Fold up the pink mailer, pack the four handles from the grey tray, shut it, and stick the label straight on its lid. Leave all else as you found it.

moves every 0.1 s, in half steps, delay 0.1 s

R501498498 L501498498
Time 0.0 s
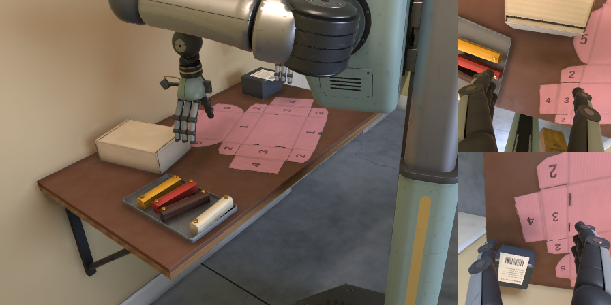C530 R546643636500600500456500410126t500425645i523574647m500574647r477574647e612551614 L469637532500600501543499590126t500576645i523426647m500426647r477426647e456538464

R477492487497498501500t500503500i500496500m500496500r500496500 L501498498500476500500t500496500i500504500m500504500r500504500e504490505
R440486471492494502500t500507500i500493500m500493500r500493500e447476516 L502498497500438500500t500493500i500507500m500507500r500507500
R415482459488492505500t500510500i500490500m500490500r500490500e427474519 L500500496500414500500t500490500i500510500m500510500r500510500e503498504
R408484455486492504500t500511500i500490500m500490500r500490500 L499500497500404500500t500489500i500510500m500510500r500510500e503494504
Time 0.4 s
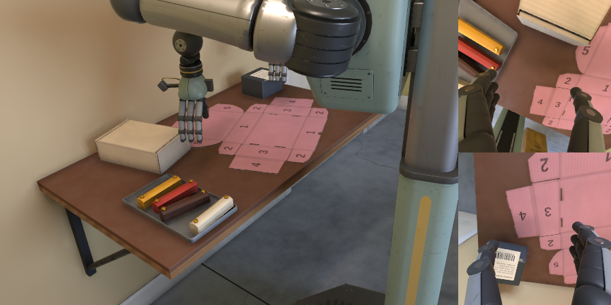C530 R538641633499600496459496409121t500429645i523568647m500568647r477568647e607548615 L469637532500600501515499599122t500571645i523432647m500432647r477431647e456537464

R408482455485492506500t500509499i500490499m500490499r500490499 L501498498502404501500t500490500i500511500m500511500r500511500e503494504
R412482457485492506500t500507499i500489499m500489499r500489499 L502498497500406500500t500492500i500511500m500511500r500511500e503498504
R412480457485492506500t500506500i500489500m500489500r500489500 L501496498500404500500t500494500i500511500m500511500r500511500
R412482457486492504500t500506500i500489500m500489500r500489500 L501498498500404500500t500494500i500511500m500511500r500511500e503502506
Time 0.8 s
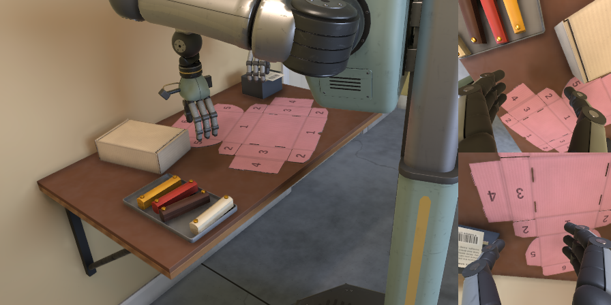C530 R518638623497599485465485408098t500440645i523555646m500555646r477555646e590543618 L469637532500600501447499585098t500560646i523445647m500445647r477445647e456536464

R411482459488492505500t500507500i500489500m500489500r500489500 L502500497500406500500t500494500i500511500m500511500r500511500
R409482458487492507500t500508500i500489500m500489500r500489500 L502498497500406500500t500493499i500511500m500511500r500511500e505494507
R412482457485492506500t500509500i500488500m500488500r500488500 L502498497500404500500t500492499i500511500m500511500r500511500
R412482457485490506500t500510500i500488500m500488500r500488500 L501498498500406500500t500491500i500512500m500512500r500512500e501502503
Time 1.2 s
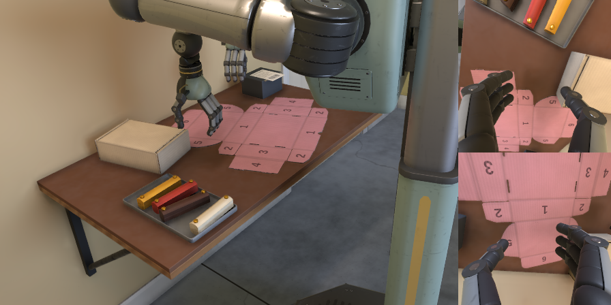C530 R498634615495597475471474408078t500446645i523542646m500542646r477542646e573540617 L469637532500600501404500529079t500553645i523457647m500457647r477457647e457536464

R412482457486492504500t500510500i500488500m500488500r500488500 L499500497500404500500t500490500i500512500m500512500r500512500e503498504
R411482459488492505500t500510500i500495500m500495500r500495500 L499498497499406502500t500489500i500506500m500506500r500506500
R412484457488492505500t500510500i500495500m500495500r500495500 L502496497500406500500t500490500i500505500m500505500r500505500e501502503
R410482456487492507500t500510500i500497500m500497500r500497500 L502498497500404500500t500490500i500504500m500504500r500504500
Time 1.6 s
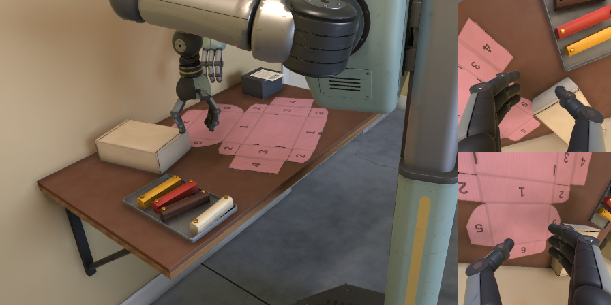C530 R478631606494593465478464409057t500457645i523531647m500531647r477531647e554539613 L469637532500600500408500460057t500543645i523468647m500468647r477468647e457537465

R412482457487492507500t500511500i500497500m500497500r500497500 L485494482506422497500t500490500
R413484458486492504500t500503499 L461490460516450493500t500499500i500502500m500502500r500502500e462510417
R416484458488492505500t500512498i500492499m500493499r500493499 L443484443522466489500t500491498i500506499m500506499r500506499
R421484461490494506500t500502500i500499500m500499500r500499500 L437482437523472488500t500498500i500501500m500501500r500501500
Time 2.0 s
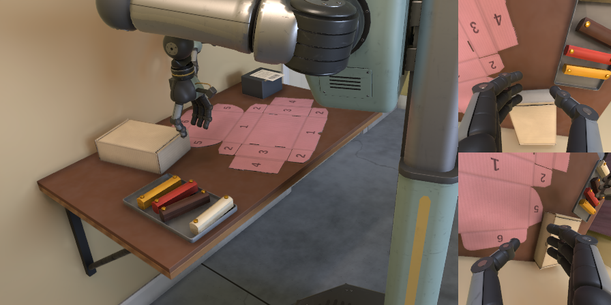C530 R461628598493589456484455412045t500466645i523529647m500529647r477529647e535541603 L465636529502600506437505423046t500535645i523472647m500472647r477472647e452538456

R448490473494496503500t500503500i500499500m500499500r500499500 L438484438523472488500t500495500
R481494489t500501500i500503500m500503500r500503500 L443484443523472488500i500498500m500498500r500498500
Rt500501500m500502500r500502500 L444484444522472489500
L442484444522472489500
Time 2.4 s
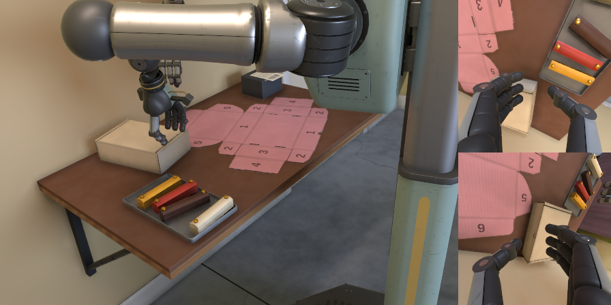C530 R448626592493587451488451414040t500469645i523527646m500527646r477527646e522542592 L449632514508596526459527413040t500531645i523473647m500473647r477473647e446542428

R505498498 L440484444522472489500t500499500
L439486441523472488500
L449486448521476491500
L461490460516480493500
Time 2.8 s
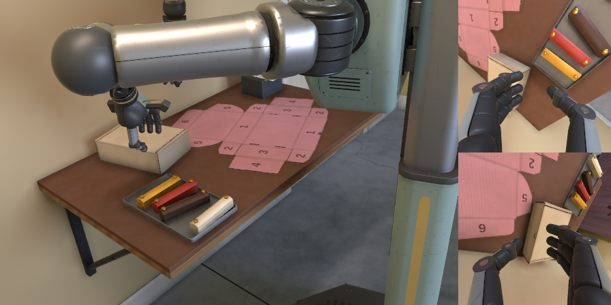C530 R449626593493587451488451414040t500470645i523528646m500528646r477528646e522542592 L436628502508590544481544412040t500530645i523472647m500472647r477472647e449547403

L478492478509488496500
L491496492
L500498500
L503498502500500500500
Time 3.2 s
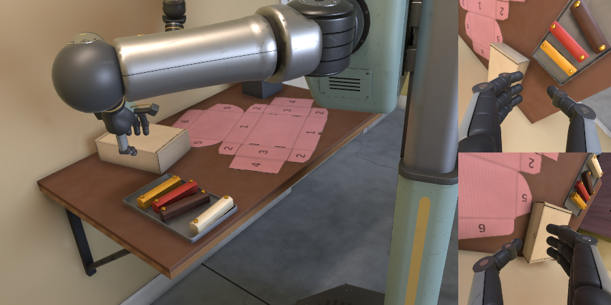C530 R449626593493587451488451414040t500470645i523528646m500528646r477528646e522542592 L431627498507587549488550414040t500530645i523472647m500472647r477472647e452549394

hold
hold
hold
R507496495 L504498497
L505498498
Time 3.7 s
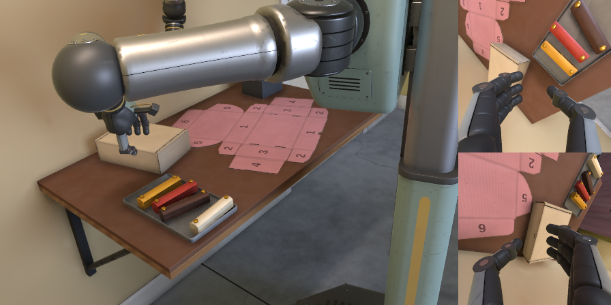C530 R449626593493587451488451414040t500470645i523528646m500528646r477528646e522542592 L432627498507587549488550414040t500530645i523472647m500472647r477472647e452549394

hold
hold
hold
R504504497e494506494 L500504500e497506505
R505520498e496522495 L503518499e499518506
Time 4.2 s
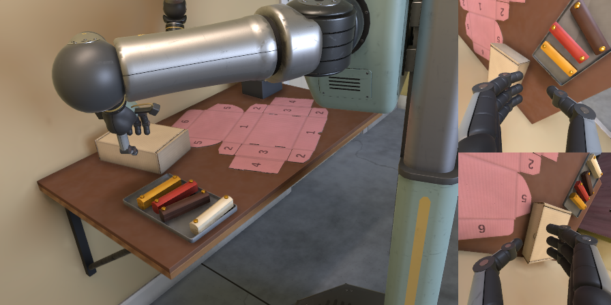C530 R449626592493587451488451414040t500470645i523528646m500528646r477528646e523542593 L432627498507587549488550414040t500530645i523472647m500472647r477472647e452549393

R505536498e494538494 L503536499e500534504
R504546497e492546493 L503544499e497542505
R501538498e492540493 L500538500e497538505
R503534499e492540493 L503534499e497538505
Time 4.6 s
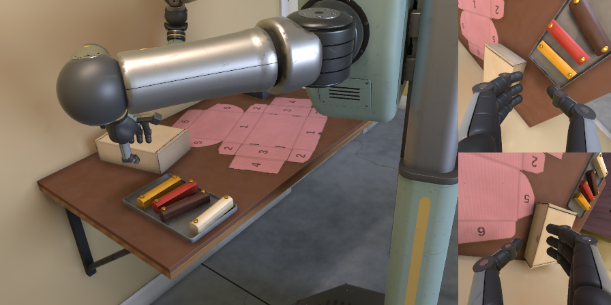C530 R449633592493587451488451414040t500470645i523528646m500528646r477528646e523548593 L432634498507587549488550414040t500530645i523472647m500472647r477472647e452555394

R504532497e492540493 L503534499e498540503
R505528498e495536493 L503528499e500534504
Re495524493 Le498522503
R504502497
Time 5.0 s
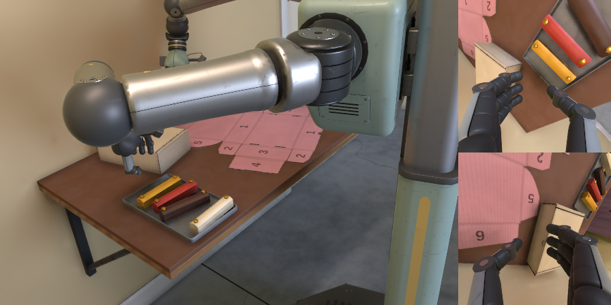C530 R449641592493587451488451414040t500470645i523528646m500528646r477528646e523556593 L432642498507587549488550414040t500530645i523472647m500472647r477472647e452563394

hold
L503500499
hold
hold
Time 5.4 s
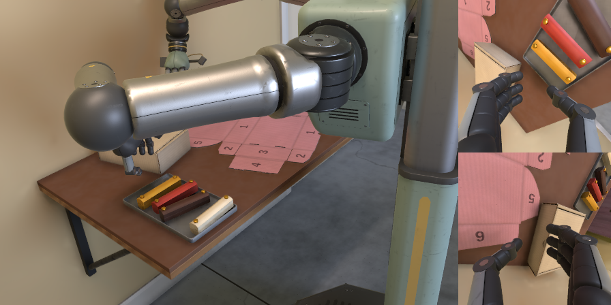C530 R449641592493587451488451414040t500470645i523528646m500528646r477528646e523557593 L432642498507587549488550414040t500530645i523472647m500472647r477472647e452564393

B495496497
B487488492
R509496500 B478479487
B470471482
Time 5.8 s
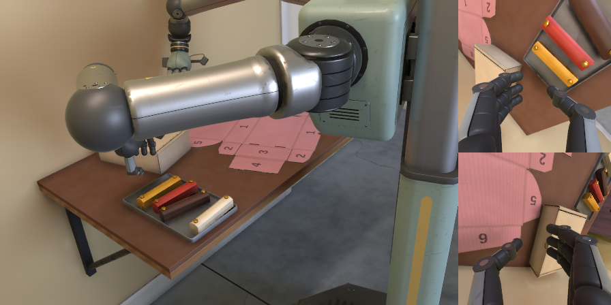C530 R453641594493587451487451414040t500470645i523528646m500528646r477528646e528557594 L434643500508587549487550414040t500530645i523472647m500472647r477472647e454564396

B463464477
B458460474
B455458472
B453457471
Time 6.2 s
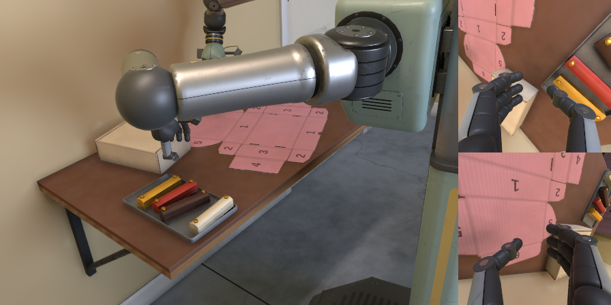C530 R482641609489587452482451415040t500470645i523528646m500528646r477528646e556557604 L458642516511587549481550415040t500530645i523472647m500472647r477472647e470564410

B453457471
B456459473
B460462475
B466467478
